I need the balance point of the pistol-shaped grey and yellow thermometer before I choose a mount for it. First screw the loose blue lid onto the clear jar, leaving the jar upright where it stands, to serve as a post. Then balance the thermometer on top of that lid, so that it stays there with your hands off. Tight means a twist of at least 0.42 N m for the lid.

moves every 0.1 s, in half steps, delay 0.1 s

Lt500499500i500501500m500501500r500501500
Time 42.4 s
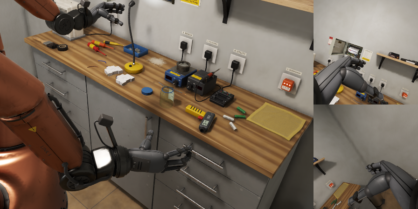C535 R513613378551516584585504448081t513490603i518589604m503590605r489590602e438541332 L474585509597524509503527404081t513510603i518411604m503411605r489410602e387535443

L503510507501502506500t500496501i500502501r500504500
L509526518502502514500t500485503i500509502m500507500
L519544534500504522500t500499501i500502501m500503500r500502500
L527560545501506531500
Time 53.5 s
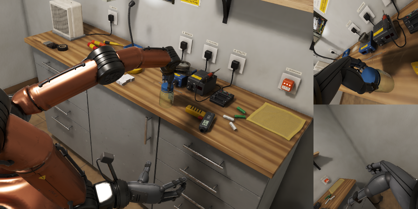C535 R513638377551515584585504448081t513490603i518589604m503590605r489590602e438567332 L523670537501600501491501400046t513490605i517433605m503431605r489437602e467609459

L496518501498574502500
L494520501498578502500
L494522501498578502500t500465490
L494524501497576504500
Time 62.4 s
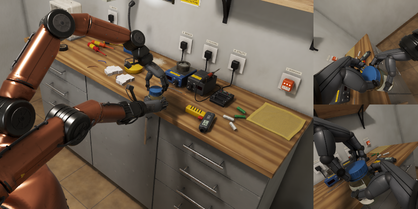C535 R511673514513528595599499487056t514502604i518570606m503571604r490570602e446632413 L508661514500600500406500535045t520488604i517430605m502431605r489438602e424591490

L495500503498522500500
L495500503498526500500
L495500505500524502500t490468490i501523496
L495500503500522502500
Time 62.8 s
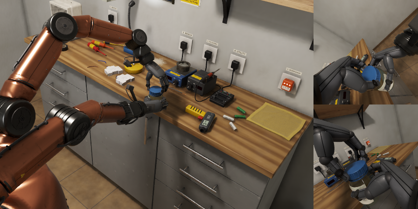C535 R511673514513528595599499486056t514502604i517570606m503571604r490570602e446632413 L509661514501600501413500549045t521488604i516430605m502431605r489438601e425595492

Rt499536495 L493500503498518502500t488468490
R500500500500500500500m501491500 L500498500500496500500
hold
Lt487468490m502512498
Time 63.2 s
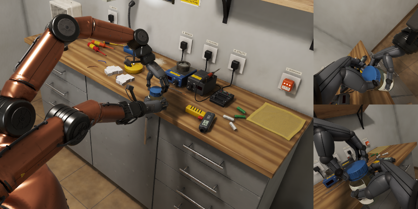C535 R511674514515528595599499484056t514503605i517570606m503572605r490570602e445632413 L509661513501600501414500551045t520488604i517430605m502431605r489438602e426596492

R500498500
hold
Rt497534494m501490498 L498498502500504500500
L496498501500514500500
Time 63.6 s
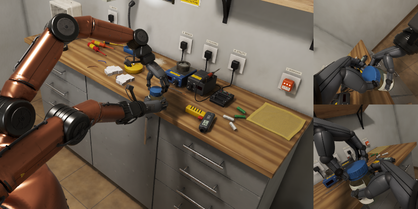C535 R511673514515528595599499485056t514503605i517570606m504572605r489571602e445632413 L509661513501600501414500551045t519488604i517430605m502431605r489438602e426596492

L496498501500524500500
L497500504498524500500
L497500504498518500500t487468490r501504500
L496500501500512500500
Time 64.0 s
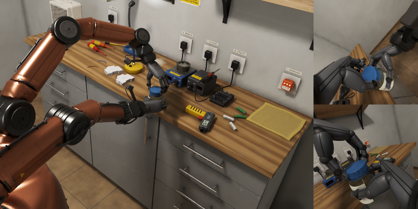C535 R511674514515528595599499484056t514503605i517570606m504572605r489571602e445632413 L509661514501600501421500561045t520488604i517430605m502431605r489438602e428598493

L496498501
Lt485468489r501503499
hold
Rt497523498i500489499m500494499r501496500 L498498502498500502500
Rt499505500i500497500m500498500r500499500 L498498502498488502500
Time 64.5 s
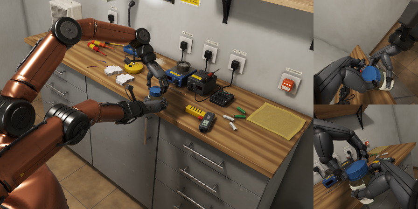C535 R511674514516529595599499484056t514503605i517570606m504572605r489571602e445632413 L509661514501600501422500563045t520488604i517430605m502431605r489438602e428599493

Rt500498500i500501500m500501500r500501500 L498498502498478502500
Rt499497500i500503500m500504500r500503500 L498498502498476502500
Rt499495500i500508500m500508500r500509500 L500498502498480502500t496466491i500518496m502512497
R500498500t499488498i500517499m500516500r500518500 L500498500500486500500t506466492i499515497r501507499
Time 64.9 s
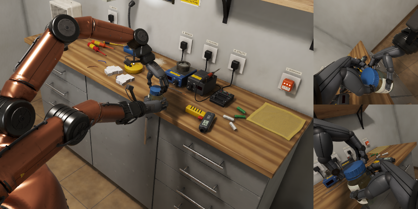C535 R511673514514528595599499485061t515499604i517573605m504573605r489572602e445632413 L509661514500600500414500551045t503490603i518435605m504430606r489433602e426596492

Rt499490498i500513499 L500498500500492500500t512466493m500512497
R498498498t499495499i500508498r500508500 L498498500500496500500t514465492i499513497r500507499
Rr500502500 Lt513465492m499511498
hold
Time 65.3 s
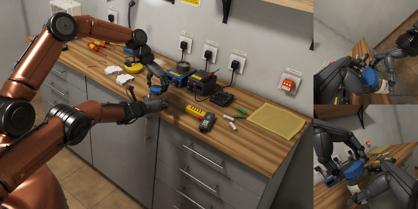C535 R511673513513528595599499486081t513489603i517587605m504589605r489590602e446631412 L509661514500600500410500544045t506490604i519435605m505431605r490434602e425594491

R499498496 Lt508465491i498517497r500506499
R495494481
R494486462 L500498500500496500500
R492478438 L503498505500490500500
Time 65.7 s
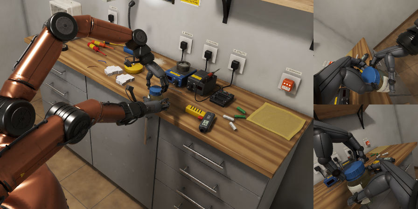C535 R511673512513528595599499486081t513489603i517586605m504589605r489590602e446628412 L509661514500600500410500544046t514490604i519433605m504431605r489436602e425594491

R490474417 L507498509500480500500t504466490i499519496m500512497
R491470399500504500500 L509500516500468500500
R495466388500508500500 L513500520500460500500
R498464382500508500500 L514498523500454500500t501471493i499517497m500509498
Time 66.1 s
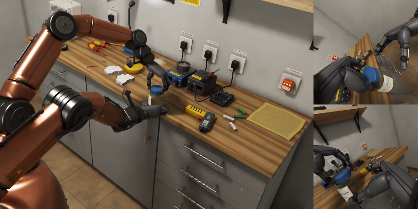C535 R509668495515528595599499485081t513489603i517586605m504589605r489590602e450609403 L510661516500600499405500530045t517490605i518432605m503431605r489437602e425593490

R502466381500510500500e504424438 L516498525502452500500t500474495i499515498m500508499r500503500
R504468383500510500500e498432439 L516500525502450500500t501471493i499517497m500509498
R506468383500512500500e499438437 L516502527502450500500t501468491i499519496m500510498r500504500
R508468382500516500500e494444438 L516502527500450500500t501465490i499520496m501511498
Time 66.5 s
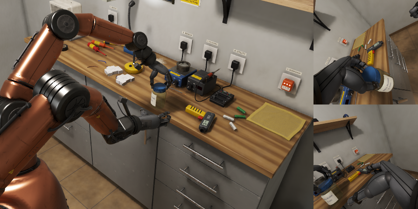C535 R509661469521528594598500478081t513489603i517586605m504589605r489590602e452592389 L513661521500600500400500495046t517490605i518432605m503431605r489437602e428590486

R512468382500520500500 L518502525500450500500r501504499
R513468385500520500500 L518502525500450500500r501503499
R515468385500518500500 L518504527502450500500
R518470383500518500500 L519508532502450500500
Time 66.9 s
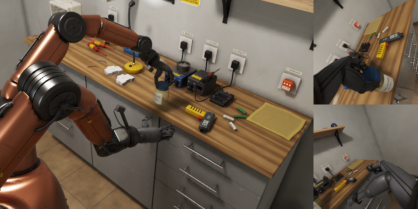C535 R512653440535528589593500464081t513489603i517586605m504589605r489590602e450579371 L518663528500600499411500454045t518490604i518432605m503431605r489438602e438588478

R519470386500520500500 L519514530500452500500
R521470386498520500500 L517516529502456500500
R521470390498518500500e480472438 L514516525502462500500
R520472394500516500500e479476442 L509512516500474500500
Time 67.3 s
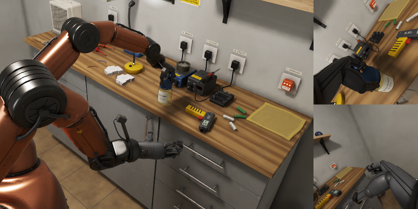C535 R516647418546528584588500452081t513489603i517586605m504589605r489590602e447573360 L521666535500600499430500429045t518490604i518432605m503431605r489438602e447592473

R520476408500514500500 L506510511500484500500
R516482430500510500500 L501512506
R510488455500506498500 L500512500
R506494477 L498510500
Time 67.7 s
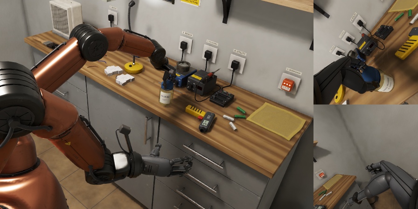C535 R520642398554528579583499444081t513489603i517586605m504589605r489590602e444569348 L523668537500600499440499420045t518490604i518432605m503431605r489438602e453596471

R501496494500502500500 L500508500
L500506500
L500504500
L498502500
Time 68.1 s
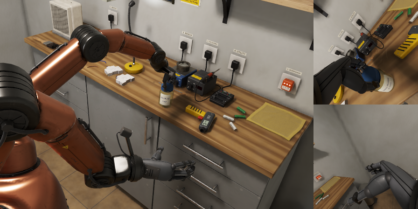C535 R521642395556528578581499442081t513489603i517586605m504589605r489590602e443568347 L523671537500600499440499420045t518490604i518432605m503431605r489438602e453597471

R500500502
L500504500
hold
hold
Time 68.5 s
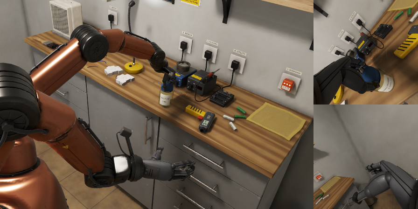C535 R521642395556528578581499442081t513489603i517586605m504589605r489590602e443568347 L523671537500600500440500420045t518490604i518432605m503432605r489438602e453597471

hold
hold
hold
hold
hold
hold
hold
hold
hold
hold
hold
hold
hold
hold
Lt499466491r501504499
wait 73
L500500500
hold
hold
hold
hold
Lt499482497i499510499m500505499r500502500
L500502500t501500500i500501500m500501500r500501500
Lt500502500i500498500m500498500r500498500
Lt500503500i500496500m500496500r500495500
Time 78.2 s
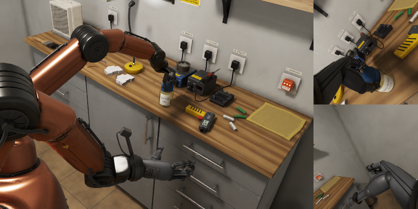C535 R521642395556528578581499442081t513489603i517586605m504589605r489590602e443568347 L523671537500600500440500420048t518492605i518432605m503431605r490438602e453597471

Lt498510500i500489500m500489500r500485500
Lt496511500i500489500m500489500r500485500
Lt496506500i500494500m500495500
Lt497500500
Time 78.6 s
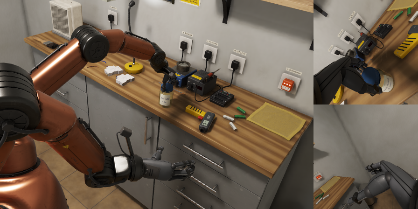C535 R521642395556528578581499442081t513489603i517586605m504589605r489590602e443568347 L523671537500600499440499420069t515502605i518421606m503421605r490423602e453597471

Lt498498500i500501500
hold
L498498500t499499500
L498496500
hold
L500496500
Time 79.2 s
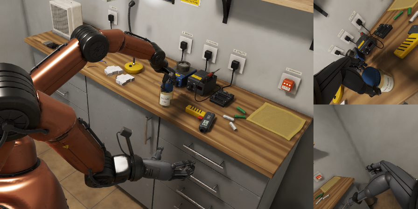C535 R521642395556528578581499442081t513489603i517586605m504589605r489590602e443568347 L522671537500600499440499420067t513501605i518421606m503421605r490421602e453597471

L500490500
L500478500500498498500
L505464497497500495500
L516454491491502490500
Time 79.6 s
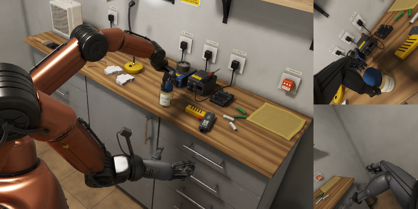C535 R521642395556528578581499442081t513489603i517586605m504589605r489590602e443568347 L523668537500600500441500420067t513500605i518421606m503421605r490421602e453596471

L538458480488502486500
L565472466487502484500
L578500460481502479500
L577530466477502470500
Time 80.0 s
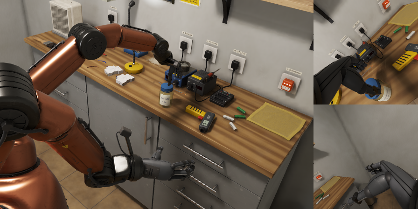C535 R521642395556528578581499442081t513489603i517586605m504589605r489590602e443568347 L531660533510599492439499420067t513500605i518421606m503421605r490421602e452596472

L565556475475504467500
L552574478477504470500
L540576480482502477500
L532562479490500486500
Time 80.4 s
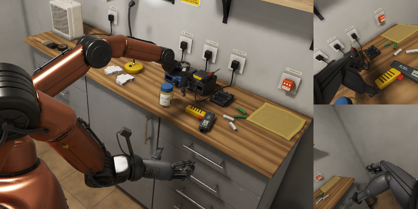C535 R521642395556528578581499442081t513489603i517586605m504589605r489590602e443568347 L547670526530592475437499422067t513500605i518421606m503421605r490421602e455608478

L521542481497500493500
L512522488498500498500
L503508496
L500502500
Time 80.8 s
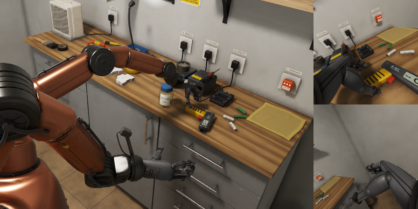C535 R521642395556528578581499442081t513489603i517586605m504589605r489590602e443568347 L552680522536588470437500422067t513500605i518421606m503421605r490421602e457615480

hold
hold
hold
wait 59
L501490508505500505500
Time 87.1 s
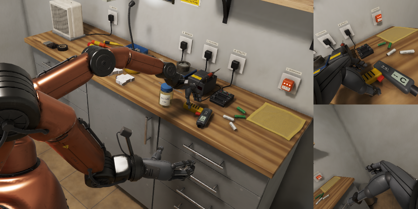C535 R521642395556528578581499442081t513489603i517586605m504589605r489590602e443568347 L552681522536588470437499422067t513500605i518421606m503421605r490421602e457616480

L503484519512500512500
L507490521513502516500
L505502519511500516500
L502506513508500512500
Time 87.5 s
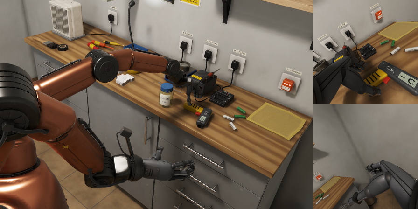C535 R521642395556528578581499442081t513489603i517586605m504589605r489590602e443568347 L553679527528593477437499423067t513500605i518421606m503421605r490421602e460619477

L501504508505500505500
L499502504
L500502500502500500500
hold
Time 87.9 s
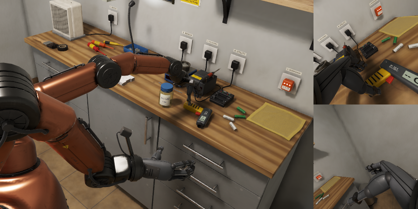C535 R521642395556528578581499442081t513489603i517586605m504589605r489590602e443568347 L553680528524595480437500422067t513500605i518421606m503421605r490421602e462624476

hold
L498498500
hold
hold
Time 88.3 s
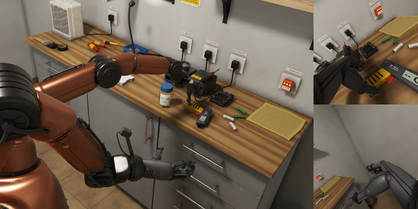C535 R521642395556528578581499442081t513489603i517586605m504589605r489590602e443568347 L553680528524595480437500422067t513500605i518421606m503421605r490421602e463623476

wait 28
L505516497t500496500i500504500m500505500r500506500
L507534493
L507542493t500496500i500504500m500505500r500506500
L507536493t500496500i500504500m500505500r500505500
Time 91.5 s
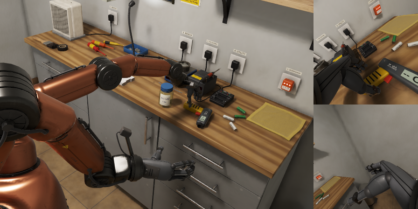C535 R521642395556528578581499442081t513489603i517586605m504589605r489590602e443568347 L553684527524595480437500422061t513498605i518424606m503425606r490425602e463626476

L507528493t500496500i500504500m500505500r500505500
L505520495t500496500i500504500m500505500r500505500
L502510498t500496500i500504500m500505500r500505500
L500504500t500496500i500504500m500505500r500505500
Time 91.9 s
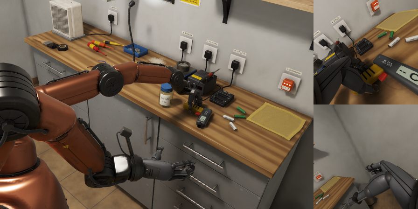C535 R521642395556528578581499442081t513489603i517586605m504589605r489590602e443568347 L555690526524595480437500422051t513493605i518429606m503431606r490432602e465631475

Lt500496500i500505500m500506500r500505500
Lt500496500i500505500m500506500r500505500
Lt500496500i500505500m500506500r500505500
Lt500496500i500506500m500506500r500505500
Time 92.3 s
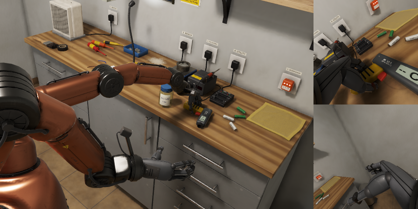C535 R521642395556528578581499442081t513489603i517586605m504589605r489590602e443568347 L555691526524595480437500422040t513489605i518435606m503438606r490438602e465632475

Lt500495500i500506500m500506500r500504500
Lt500495500i500506500m500506500r500504500
Lt500500499i500506500m500501500r500504500
Li500506500m500500499r500505500
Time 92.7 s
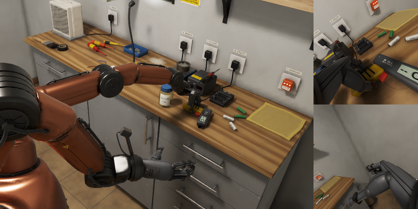C535 R521642395556528578581499442081t513489603i517586605m504589605r489590602e443568347 L555691526524595480437500422031t513485605i518442606m503443606r490443602e465632475

Lt500491499i500504499m500504499r500506500
Lt501477495i500509497m501508497r500501500
Lt503465489i499514494m501510496r500503499
Lt503464488i499516494m501510496r500505498
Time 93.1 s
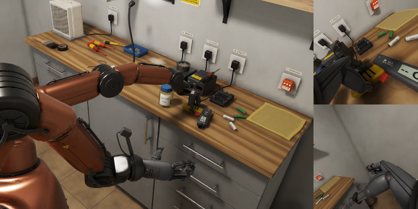C535 R521642395556528578581499442081t513489603i517586605m504589605r489590602e443568347 L555691526524595480437500422028t513486604i518445606m503445605r489446603e465632475

Li499517494m500511496
hold
L500494500r501504499
L500490500
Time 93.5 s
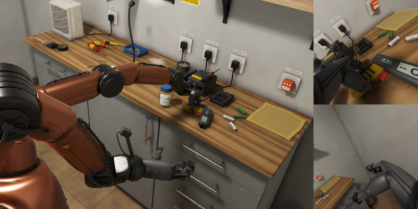C535 R521642395556528578581499442081t513489603i517586605m504589605r489590602e443568347 L555691526524595481437500422027t514484605i516444605m503445605r489447602e465632475

L500482500
L498474500t500466488
L498456502
L496438501
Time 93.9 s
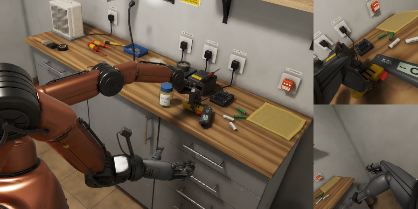C535 R521642395556528578581499442081t513489603i517586605m504589605r489590602e443568347 L555688526524595480437500422027t515484605i516444605m503445605r490447602e464630475

L493420503500498500500
L489412506
L480416511498498500500
L473426514498498500500
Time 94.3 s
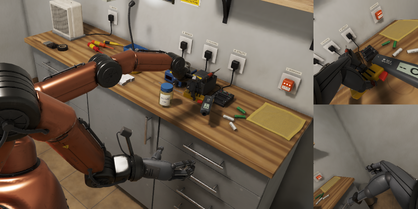C535 R521642395556528578581499442081t513489603i517586605m504589605r489590602e443568347 L554672527524595481438500422027t514484605i516444605m503445605r490447602e463621475

L469446515500498500500t499466487i501518493
L469468517500498500500
L478484512500498500500
L486494508
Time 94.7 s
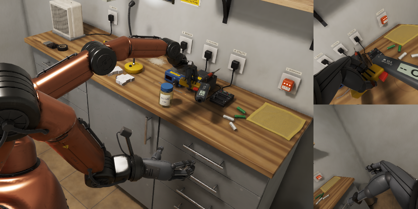C535 R521642395556528578581499442081t513489603i517586605m504589605r489590602e443568347 L548661530524595481439500421027t513484605i518444605m503445606r490446602e458610476

hold
L498498500
hold
hold
hold
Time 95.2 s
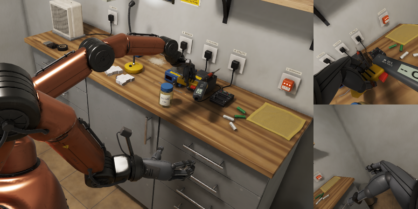C535 R521642395556528578581499442081t513489603i517586605m504589605r489590602e443568347 L546660531524595481439500421027t513484605i518444605m503445606r490446602e457608476

hold
hold
hold
Li499517494r500506498
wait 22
L486498508
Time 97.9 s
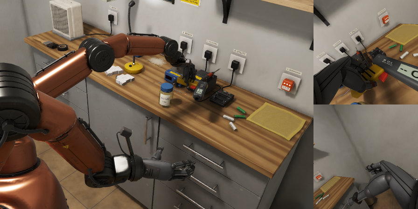C535 R521642395556528578581499442081t513489603i517586605m504589605r489590602e443568347 L546660531524595481439500421027t513484605i517444605m503445606r489446602e457608476

L469498517498500498500
L453498528
L441498535499500496500
L430498541499500496500
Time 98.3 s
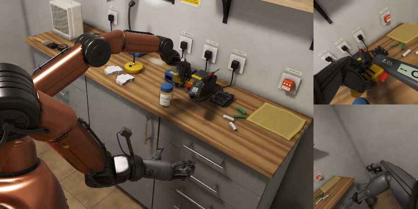C535 R521642395556528578581499442081t513489603i517586605m504589605r489590602e443568347 L540660535525595481439500421027t513484605i517444605m503445606r489446602e453604478

L422500543497500495500
L430506541
L444510533
L460512522
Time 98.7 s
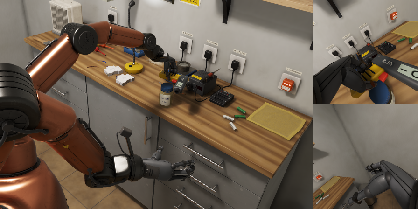C535 R521642395556528578581499442081t513489603i517586605m504589605r489590602e443568347 L525661543528594479439501421027t513484605i517444605m503445606r489446602e441598485

L473510514
L486512508
L496514501t500466488m501512495r501506497
L498514500
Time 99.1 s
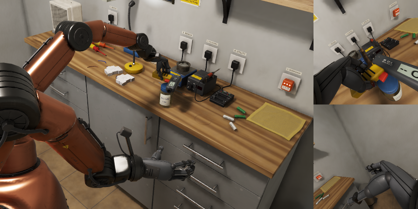C535 R521642395556528578581499442081t513489603i517586605m504589605r489590602e443568347 L519663547528594479439501421027t513484605i517444605m503445606r489446602e437598487

L500508500
L500506500r501505498
L500504498
L498504498
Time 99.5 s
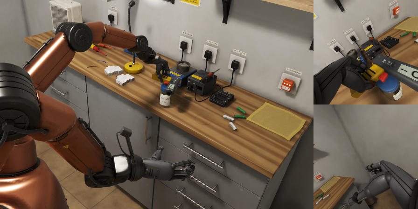C535 R521642395556528578581499442081t513489603i517586605m504589605r489590602e443568347 L519666547528594479439501421027t513484605i517444605m503445605r490446601e437599488

hold
Lr500504499
hold
hold
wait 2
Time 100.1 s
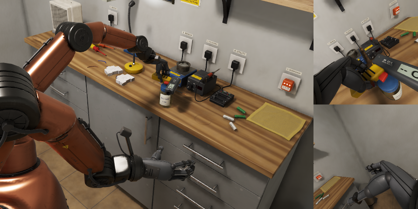C535 R521642395556528578581499442081t513489603i517586605m504589605r489590602e443568347 L519666547528594479439501421027t513484605i517444605m503445605r489446602e437599488

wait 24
L500498500
hold
L500500500
hold
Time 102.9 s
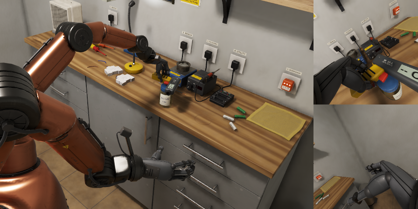C535 R521642395556528578581499442081t513489603i517586605m504589605r489590602e443568347 L519666547528594479439501421027t512484605i517444605m503445605r489446602e437599488

hold
Lt499480495i500509497m500507497r501503499
Lt500498500i500501500m500501500r500501500
Lt500502500i500498500m500498500r500498500
Lt500503500i500496500m500496500r500496500
Lt500506499i500491500m500491500r500492500
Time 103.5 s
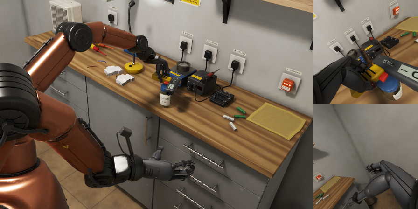C535 R521642395556528578581499442081t513489603i517586605m504589605r489590602e443568347 L519666547528594479439501421031t513487605i518442605m503443606r490444602e437599488

Lt500514499i500483500m500482500r500486501
Lt500509500i500487500m500486500r500488501
Lt500504500r500489500
Lt500499500
